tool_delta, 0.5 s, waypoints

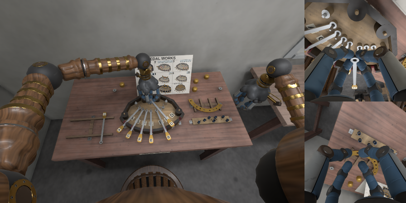R 534 712 430, 0 100 0, -97 0 23, 28, tips 0 -24 179, 24 0 179, 0 24 179, -24 0 179. L -11 773 492, 14 97 -21, 14 19 97, 14, tips 0 15 177, 16 -1 177, 1 -18 179, -17 -1 178. Base. Head -4 58. Camera 934, 0 85 53, 100 0 0

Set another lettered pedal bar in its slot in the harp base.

R500500500500500500501t500500500i500500500m500501500r500500500 L423524547497494482486t500479487i470502481m499542466r539498469 B500500500
